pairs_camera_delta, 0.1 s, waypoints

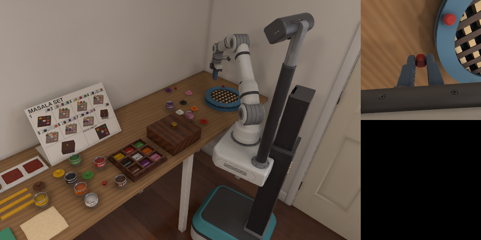R 252 -311 1995, -5 81 59, 29 57 -77, 17. Base. Camera 1859, 5 -81 -58

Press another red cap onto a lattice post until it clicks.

position x=-55 y=+80 z=-108 rotation rx=-0.4 ry=+3.1 rz=+2.5 grip=-17 | base forward=+0 left=+0 turn_left=+0.1
